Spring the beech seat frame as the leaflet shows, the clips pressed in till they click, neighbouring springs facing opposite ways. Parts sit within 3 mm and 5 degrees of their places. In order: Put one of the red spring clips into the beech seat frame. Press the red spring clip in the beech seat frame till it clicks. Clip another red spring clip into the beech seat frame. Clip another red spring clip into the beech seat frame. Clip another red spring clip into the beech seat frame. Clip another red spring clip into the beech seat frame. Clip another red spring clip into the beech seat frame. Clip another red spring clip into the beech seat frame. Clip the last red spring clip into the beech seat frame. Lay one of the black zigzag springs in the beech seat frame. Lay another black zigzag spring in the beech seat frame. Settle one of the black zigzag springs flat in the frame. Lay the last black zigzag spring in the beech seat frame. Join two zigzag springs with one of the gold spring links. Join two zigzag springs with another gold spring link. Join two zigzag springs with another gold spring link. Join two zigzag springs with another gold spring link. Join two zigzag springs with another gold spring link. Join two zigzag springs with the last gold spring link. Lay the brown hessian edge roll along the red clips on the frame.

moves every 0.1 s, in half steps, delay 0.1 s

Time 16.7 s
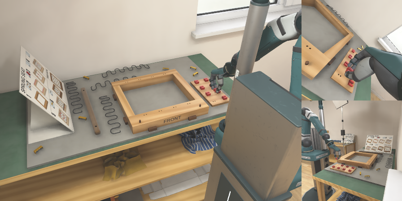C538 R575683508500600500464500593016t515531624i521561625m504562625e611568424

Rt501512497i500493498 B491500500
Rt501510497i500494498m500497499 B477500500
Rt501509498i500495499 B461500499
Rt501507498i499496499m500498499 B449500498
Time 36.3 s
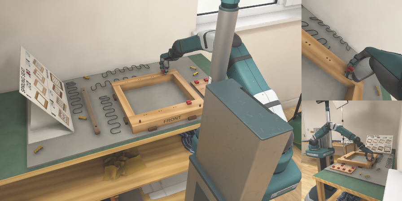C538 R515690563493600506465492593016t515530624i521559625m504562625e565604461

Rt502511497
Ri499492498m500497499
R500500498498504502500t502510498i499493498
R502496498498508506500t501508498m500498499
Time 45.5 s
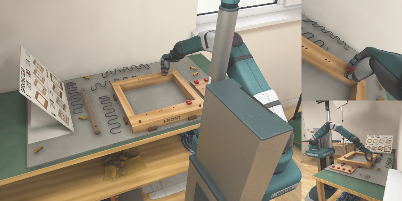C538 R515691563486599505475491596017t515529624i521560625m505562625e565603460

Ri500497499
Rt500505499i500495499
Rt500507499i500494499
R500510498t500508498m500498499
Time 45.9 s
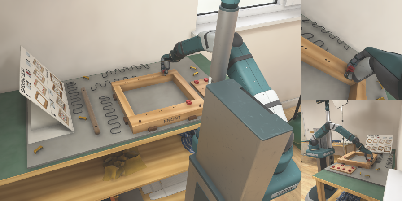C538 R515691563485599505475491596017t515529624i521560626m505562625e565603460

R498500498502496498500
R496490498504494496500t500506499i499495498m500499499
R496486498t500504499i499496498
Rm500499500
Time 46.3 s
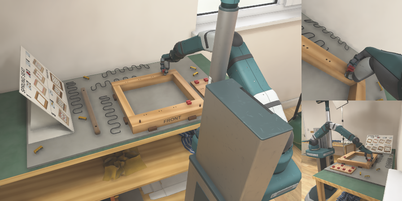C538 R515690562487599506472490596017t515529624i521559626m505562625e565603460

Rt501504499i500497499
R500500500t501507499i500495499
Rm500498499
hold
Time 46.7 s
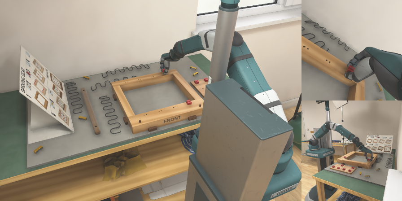C538 R515689562487599506472490596017t515529624i521559626m505562625e565602460

Rt501505498
Rt501504499i500496499m500499500
Rt501503499i500497499
hold
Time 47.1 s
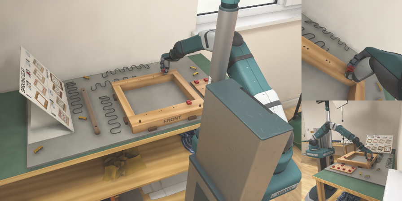C538 R515689562487599506472490596017t515529624i521559626m505562625e565602460

hold
R500504500502502502500
R500510500502504504500
R500514500
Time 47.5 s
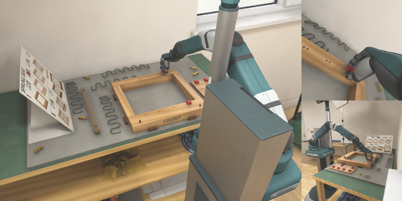C538 R515690562486599507473489596017t515528624i521559626m505562625e565602460

R500514500500502502500
R500510498
hold
Rt500505499i499496498
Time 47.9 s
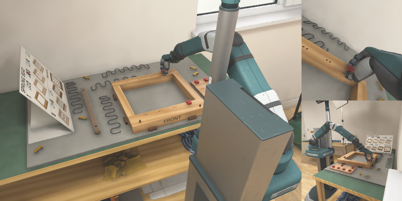C538 R515691562484598508474488596017t515529624i521559626m505562625e565603460

Rt501506499i499495498
Rm500498499
R500504498t501508499i500494499
R502498496t501509498i500494498m500497499
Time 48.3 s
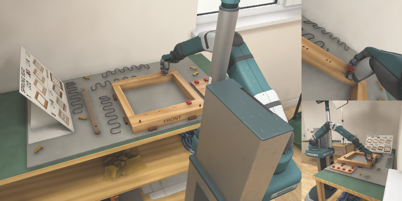C538 R515691562484598508474489596016t515529624i521559625m505561625e565603460

R502496496i500493498
Rt501506499i500494498m500498499
Ri500498499m499500500
Rt500502500i500499500
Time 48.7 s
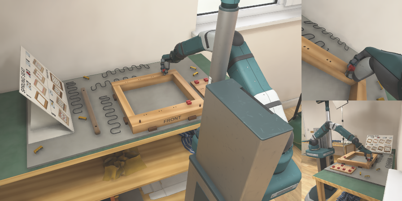C538 R515691562484598507474489596011t515532624i521557625m505560624e566602459

Rt500501500i500499500m500501501
Rt500499500i500499500
Ri500499500
hold
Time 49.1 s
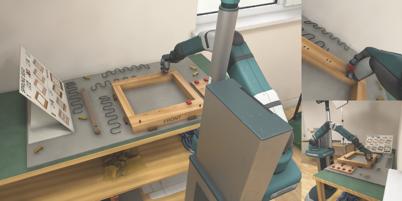C538 R515691562484598507474489596014t515531624i521558625m504561625e566602459

Rt500501500
hold
hold
R500500502
R498502504t501500500
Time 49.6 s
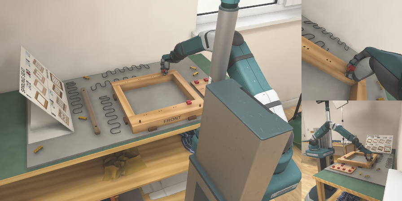C538 R515691562484598507474489596014t515531624i521558625m504561625e566602459

hold
Rt500501500
hold
hold
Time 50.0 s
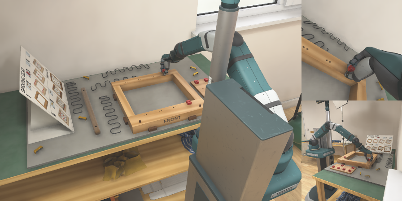C538 R515691562484599507474489596015t515530624i521557625m504561625e565602460

Ri500501500
Rt501500500i500503500m500502500
Rt500499500i500506500m500503500
Ri500507500m500504500
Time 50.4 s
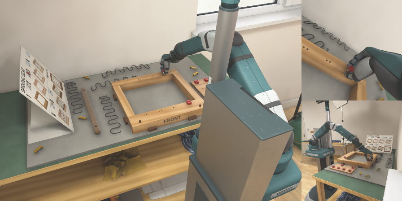C538 R515690562484599507474489596015t515530625i521558625m504562625e565602460

hold
hold
Rt501499500
R502500498
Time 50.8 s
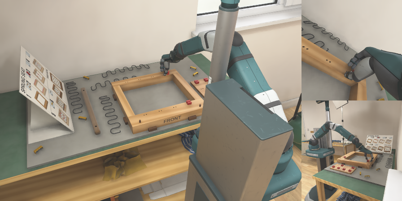C538 R515691562484599507474489596021t515529625i521565625m504565625e565602460

R502500496
R502498496
hold
R500500498
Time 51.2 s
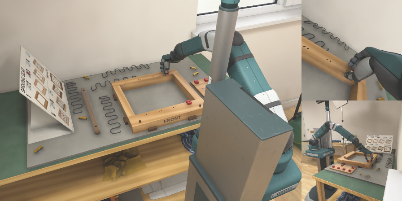C538 R515691562484599507474489596022t516529624i521565625m504565625e566602459

hold
hold
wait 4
R500484500
R502468500
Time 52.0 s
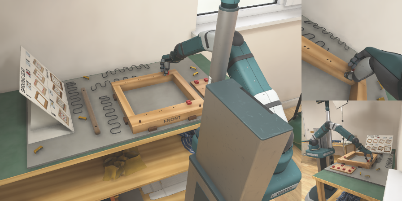C538 R515691561484599507474489596022t516528624i521565625m504565625e566602459

R506460502500498496500
R512460503498496492500
R522456509493492486500
R533454512491488480500
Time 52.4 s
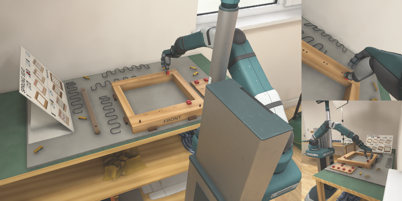C538 R517683562488599506472491596022t516528624i521565625m504565625e567599458

R535458514491488480500
R529468511493490484500
R516482505
R506492502
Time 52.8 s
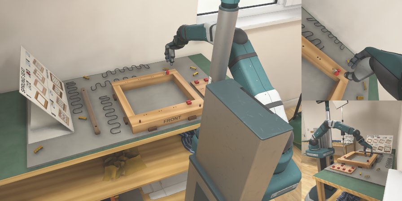C538 R523675564499600500464500593022t516528624i521565625m504565625e568600459

hold
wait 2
Rt500499500i500502500m500499500
Rt499491502i499512503m500492494
Rt499476502i497526502m501479476
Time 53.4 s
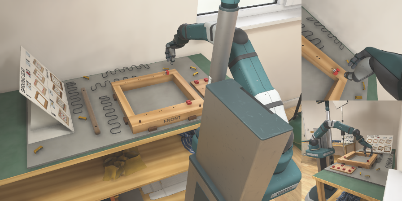C538 R524675564500600500464500593023t515528624i521566625m504565625e569600459

Rt500469500i496531499m502478459
Rt501469497i495529496m502487461
Rt500479496m501499474
Rm500501488
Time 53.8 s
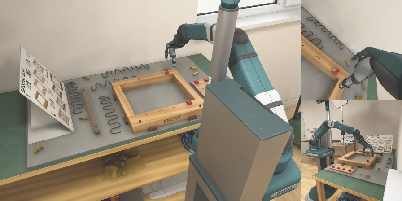C538 R524675564500600500464500593061t515496625i517601625m506542583e569600459

Rt500495499m500500494
hold
hold
hold
hold
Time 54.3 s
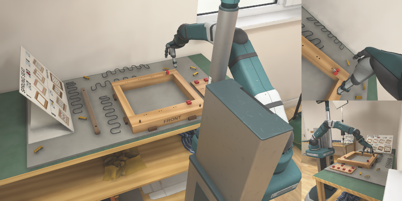C538 R524675564500600500464500593072t515488623i516606624m506543574e569600459

hold
R496508498t500514502i499485502
R492516496t500516502i499483502
R490520495500498500500t500515501i500484501
R492520494t500509500i500489500
R492520492t500509500i500490500
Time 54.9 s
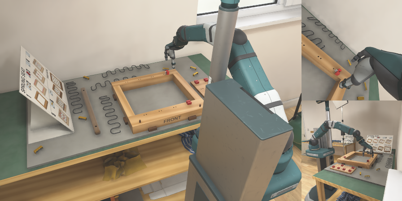C538 R522677564499600500464500593049t515502625i515590626m506543574e568600459

R490520495t500511500i500489500
R490518495498500502500t500510500i500489500
R492516494t500509500i500490500
R494510496t500508500i500494500
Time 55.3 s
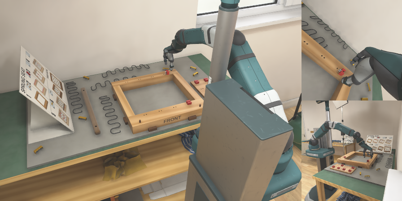C538 R521682563499600500463500593032t515513625i515577626m506543574e567602460

Rt500498499i500498499
Rt500506498i501490498m500501499
Rt500504500i500499500m500501500
Rt501509499i501493499m500500499
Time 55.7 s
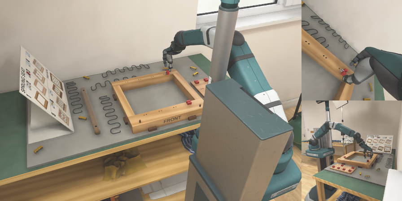C538 R520683562499600499463500593024t515518624i515570625m506543574e567602460

Rt501517497i502486496m500500497
Rt500501500i500503500m500500501
hold
Rt499492502i498511503m500500502
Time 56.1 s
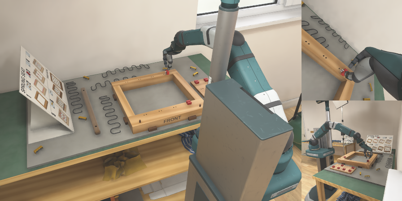C538 R520683562499600499463500593005t516531623i517559623m506544572e567602460

hold
hold
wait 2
R500516498500498500500
R498532496
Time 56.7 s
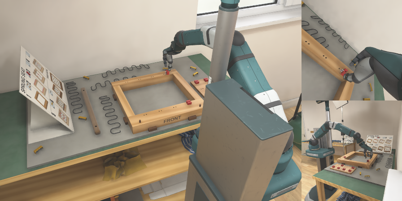C538 R520683562499600499463500593018t515523625i515570626m506543574e567602460

R498538498500498500500
R500532498
R502520500
hold
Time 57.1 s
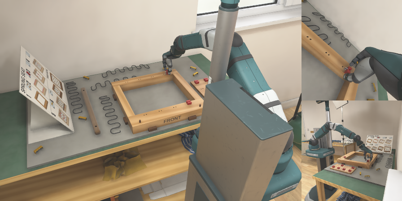C538 R519689562499600499462500593018t515523625i515570626m506543574e566604461

R500500500
hold
Rt500507500i500494500
hold
Ri500493500
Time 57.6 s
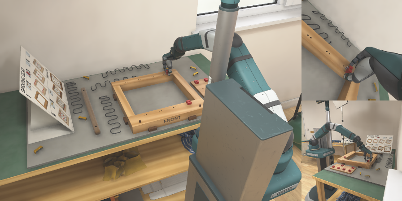C538 R519690562499600499462500593015t515526625i515568626m506543574e566605461

Ri500496499
Rt500503499i500496499m500500498
Rt500502499m499500500
Ri500497499m500500499
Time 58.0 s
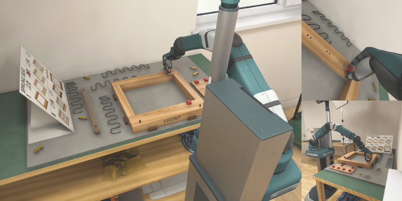C538 R519690562499600499462500593008t515530624i515563625m506544573e566605461

Rm500500498
Rt500502500
Ri500498500m500500498
hold
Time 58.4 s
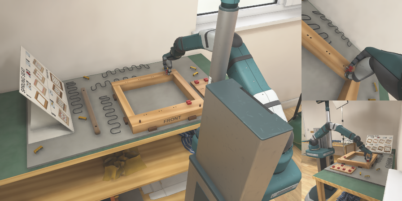C538 R519690562499600499462500593008t515530624i515562625m506544572e566605461

hold
hold
R502500500498506504500
R502502500497516510500
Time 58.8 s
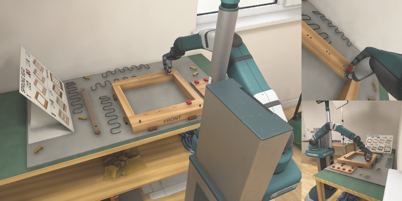C538 R519690562499600499463500593008t515530624i515562625m506544571e566605461

R504502500495524516500
R504500500495528520500
R504500500495530522500
R504500500497530522500
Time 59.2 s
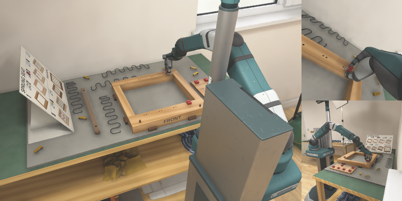C538 R520690562487599497479500598008t515530624i515562625m506544571e567604461

R506502498497530524500
R506502498499530524500
R506502498501530526500
R504502498501528526500
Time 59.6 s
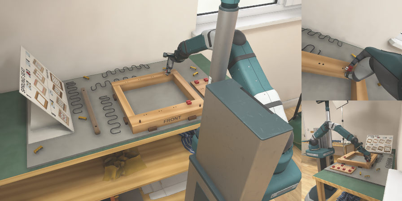C538 R520691562470595500500500600008t515530624i515562625m506544571e568602460

R504502498501528526500
R506502498503526528500
R506502496505526530500
R506504496507524530500
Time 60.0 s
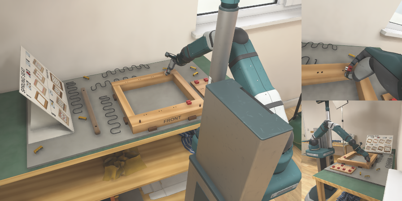C538 R520691562453587510520500598008t515530624i515562625m506544571e569599459

R504504496509522530500
R504504498509520530500
R504504498511518529500
R504504496511516529500
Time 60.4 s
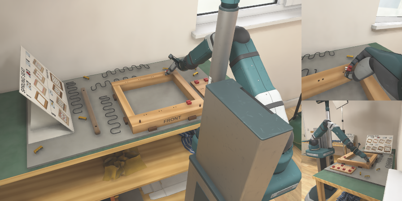C538 R520691562438575523535500594008t515530624i515562625m506544571e570598458

R504504496509512524500
R502502496507508518500t501503499i501497499m500500499
R502502498504504510500
hold
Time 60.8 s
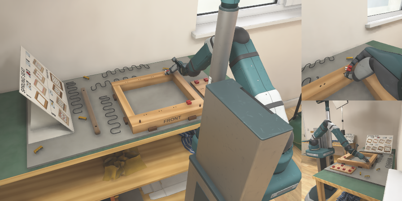C538 R520691561429563533542500591008t515530624i516562625m506544571e570599458

hold
R500500500
Rt500505499i500496499
Rt500509498i500492498m500500498
